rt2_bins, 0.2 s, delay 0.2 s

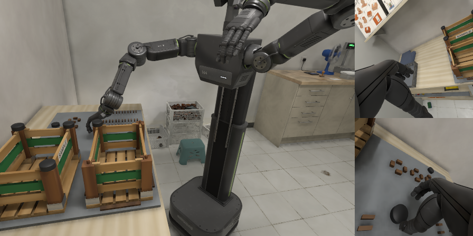R 621 -297 66, -1 -1 -100, 48 -88 0, 55, tips 12 6 104, 20 73 105, 6 73 105, -8 34 56, -17 32 50. L 491 288 499, 0 0 -100, -100 0 0, 81, tips 13 10 103, 18 -89 104, 3 -90 105, -11 -90 102, -24 -88 86. Base. Camera 978 571 570, -66 -62 -42, -71 71 7

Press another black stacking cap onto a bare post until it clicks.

0 128 129 123 129 127 128 83 128 128 128 128 128 128 128 128 128 128 128 128 128 128 128 128 128 128 128 128 128 0 128 128 128 128 128 128 128 128 128 128 128 128 128 128 128 128 128 128
